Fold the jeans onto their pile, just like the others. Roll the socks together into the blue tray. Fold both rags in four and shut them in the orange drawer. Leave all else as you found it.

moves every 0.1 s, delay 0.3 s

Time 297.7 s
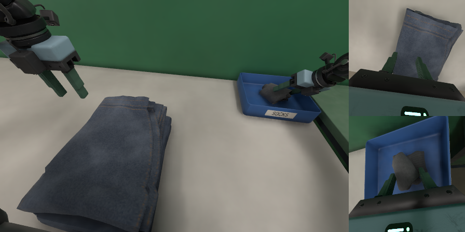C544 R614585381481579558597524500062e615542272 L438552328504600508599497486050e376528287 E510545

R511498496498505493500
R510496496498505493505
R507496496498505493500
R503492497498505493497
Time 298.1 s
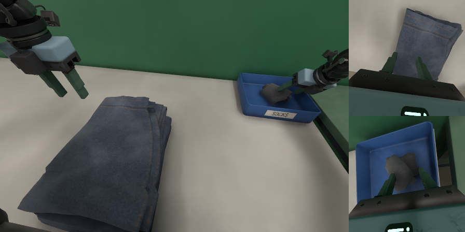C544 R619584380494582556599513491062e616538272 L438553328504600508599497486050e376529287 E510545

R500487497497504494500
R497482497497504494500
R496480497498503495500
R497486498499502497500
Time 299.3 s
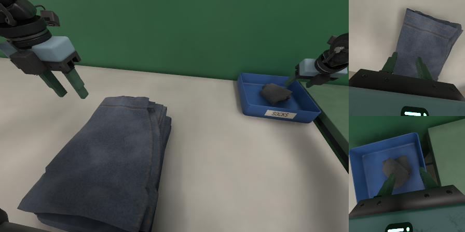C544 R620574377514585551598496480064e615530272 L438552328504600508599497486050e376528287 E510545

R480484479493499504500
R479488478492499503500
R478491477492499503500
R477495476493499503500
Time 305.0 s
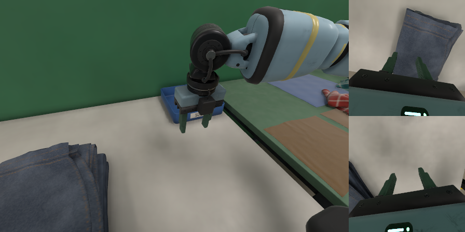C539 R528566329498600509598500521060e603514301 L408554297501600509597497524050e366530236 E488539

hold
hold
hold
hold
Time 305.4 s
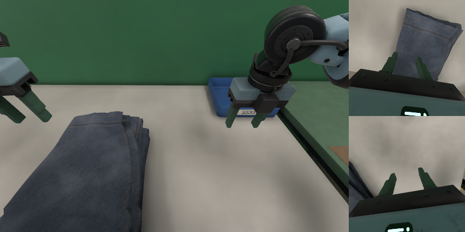C541 R546565323500600509600500501060e614513280 L422553315503600508600497504050e369529263 E500542

hold
B498498500
B491493500
B480486500
B469479500
R502499497 B461473499
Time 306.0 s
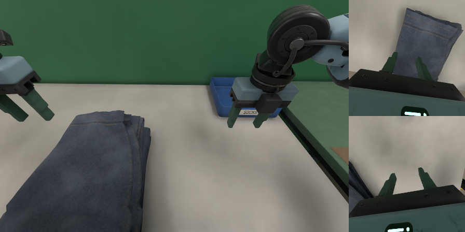C541 R547566322500600509600500500060e615513279 L423553315503600508600497504050e369529263 E500542

B456469499
B455468499
B457469500
B463473500
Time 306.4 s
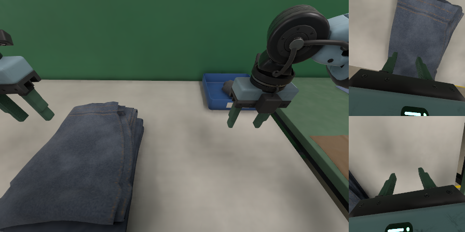C541 R547566323500600509600500500060e614513280 L423553315503600508600497503050e369529264 E500542

B470479500
B480486500
hold
B499499500
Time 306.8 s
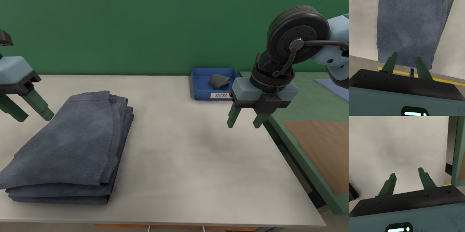C541 R546566323500600509600500500060e614514280 L422553315502600509600497504050e368529264 E500542

B501499499
B501496500
B500494500
B499493500
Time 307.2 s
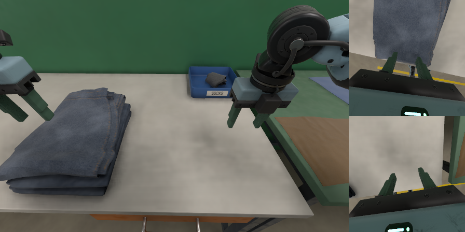C541 R547566322500600509600500500060e615513279 L423553315503600508600497504050e369529263 E500542

B499491500
B500490500
B500488500
B500487500
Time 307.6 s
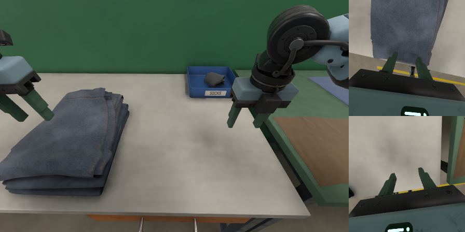C541 R547566323500600509600500500060e615513280 L422553315503600508600497504050e369529264 E500542

B500485500
B500484500
B500482500
B500481500
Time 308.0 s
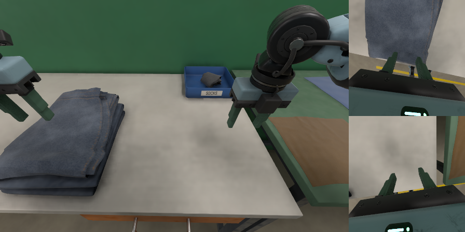C541 R547566323500600509600500500060e614513280 L422553315503600508600497504050e369529264 E500542

B500479500
B500478500
B500477501
B500476501
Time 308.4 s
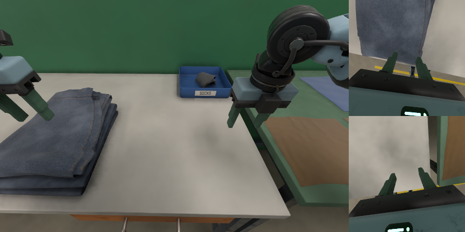C541 R547566323500600509600500500060e614513280 L422553315503600508600497504050e369529264 E500542

B500474500
B500473500
B500471500
B500470500
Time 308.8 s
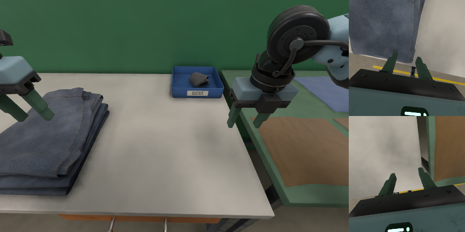C541 R547566323500600509600500500060e614513280 L423553315503600508600497503050e369529264 E500542

B500469500
B500469500
B500467500
B500466500
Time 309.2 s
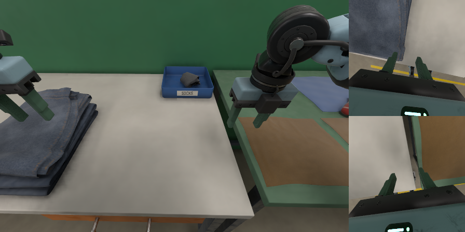C541 R547566323500600509600500500060e614513280 L422553315503600508600497504050e369529264 E500542

B500465501
B500465501
B500464500
B500463500
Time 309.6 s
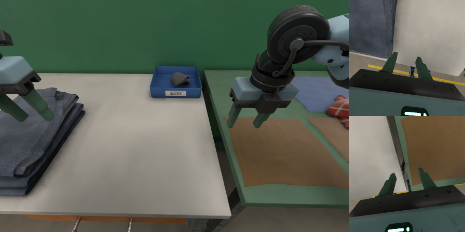C541 R546566323500600509600500500060e614513280 L422553315503600508600497504050e369529264 E500542

B500462500
B500461500
B500461500
B500460500
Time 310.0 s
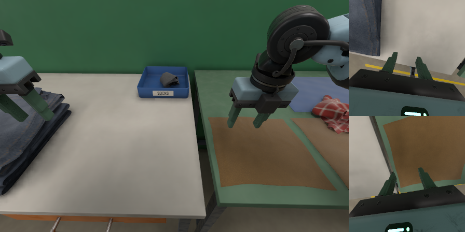C541 R547566323500600509600500500060e614513280 L422553315503600508600497504050e369529264 E500542

B500460500
B500460501
B500459501
B500459500
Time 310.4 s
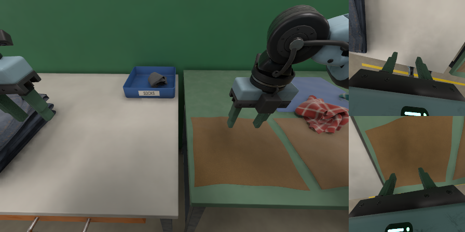C541 R547566323500600509600500500060e614513280 L422553315503600508600497504050e369529264 E500542

B500458500
B500458500
B500458500
B500459500
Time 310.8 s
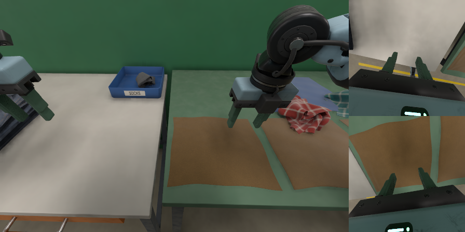C541 R546566323500600509600500500060e614513280 L422553315503600508600497504050e369529264 E500542

B500459501
B500458501
B500458500
B500458500
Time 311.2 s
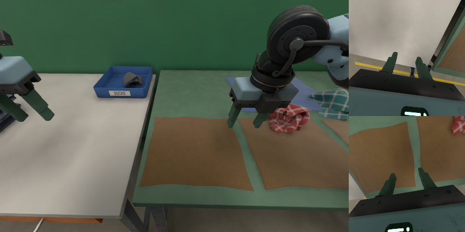C541 R546566323500600509600500500060e614513280 L422553315503600508600497504050e369529264 E500542

B500459500
B500459500
B500460500
B500460500
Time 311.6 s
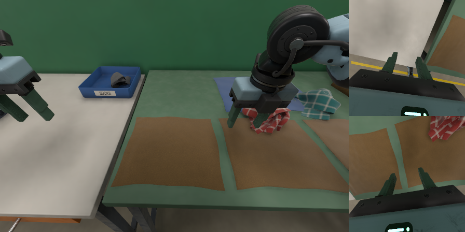C541 R546566323500600509600500500060e614513280 L422553315503600508600497504050e369529264 E500542

B500461500
B500461501
B500462501
B500462500
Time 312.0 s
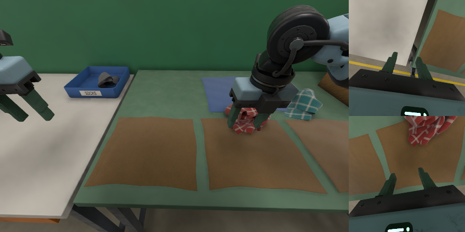C541 R546566323500600509600500500060e614513280 L422553315503600508600497504050e369529264 E500542

B500463500
B500464500
B500465500
B500466500
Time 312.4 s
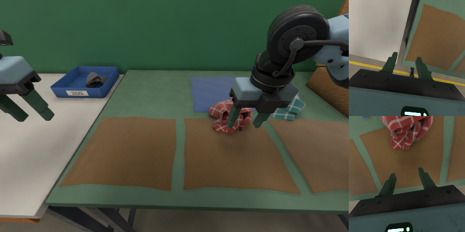C541 R546566323500600509600500500060e614513280 L422553315503600508600497504050e369529264 E500542

B500467500
B500467500
B500468500
B500470501
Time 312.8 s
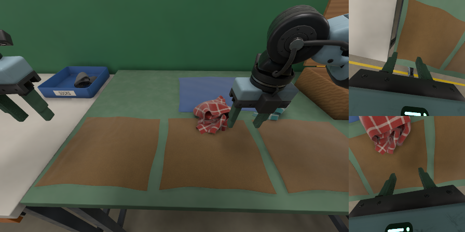C541 R546566323500600509600500500060e614513280 L422553315503600508600497504050e369529264 E500542

B500471501
B500472500
B500473500
B500475500
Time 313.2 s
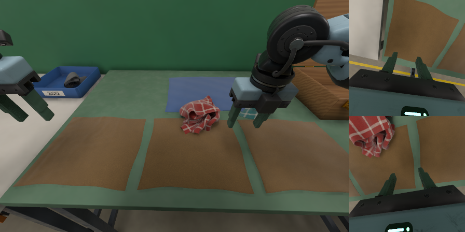C541 R546566323500600509600500500060e614513280 L422553315503600508600497504050e369529264 E500542

B500476500
B500477500
B500478500
B500480500
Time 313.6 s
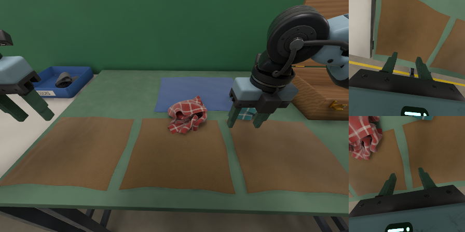C541 R546566323500600509600500500060e614513280 L422553315503600508600497504050e369529264 E500542

B500482500
B500483500
B500484500
B500486500
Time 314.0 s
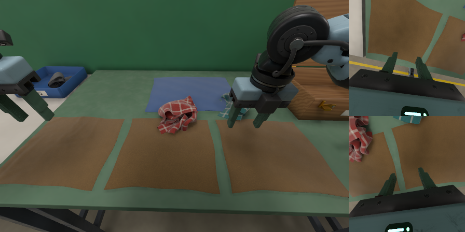C541 R546566323500600509600500500060e614513280 L422553315503600508600497504050e368529264 E500542

B500488500
B500489500
B500490500
B500492500
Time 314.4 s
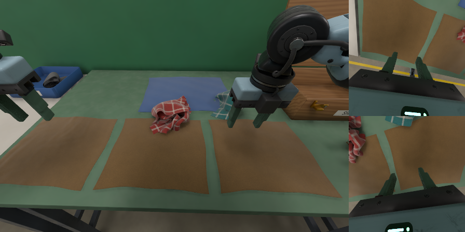C541 R546566323500600509600500500060e614513280 L422553315503600508600497504050e368529264 E500542

B500494500
B500495501
hold
B500499500
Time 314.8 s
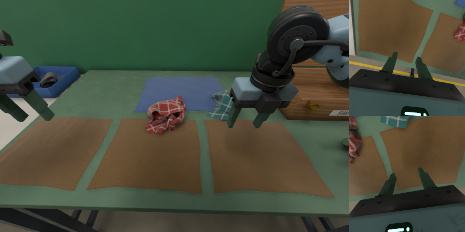C541 R546566323500600509600500500060e614513280 L422553315503600508600497504050e368529264 E500542

hold
hold
hold
R494498501503493498503
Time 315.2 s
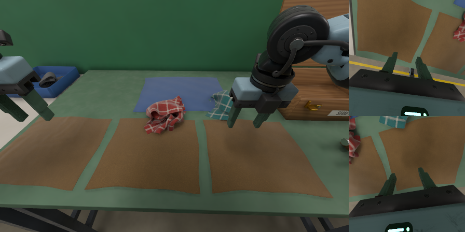C541 R546566323500600509600500500060e614513280 L422553315503600508600497504050e369529264 E500542

R488496502506485497496
R485496502508482496500
R486497503508482496496
R486497503508482496500
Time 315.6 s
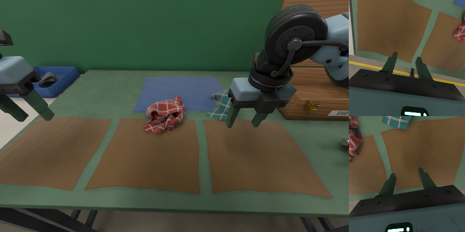C541 R544565323501599513599497511056e613513281 L422553315503600508600497504050e369529264 E500542

R486497503508482496497
R485497503508483497500
R485498503508483497497e493495502
R485499503507482496500
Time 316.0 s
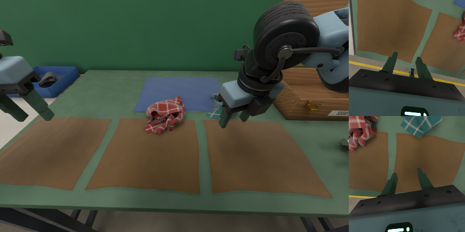C541 R538564324502597525593488536049e609511282 L422553315503600508600497504050e369529264 E500542

R486498504507482496497
R485499504508482496500
R485499504508483497497
R485499504508483497500
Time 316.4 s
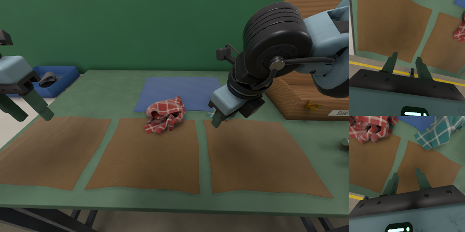C541 R532563326500593536579478557043e606510284 L422553315503600508600497504050e369529264 E500542

R485499504508483496500
R486500504508485494500
R486500505508487493500e487493504
R486501507508488492500
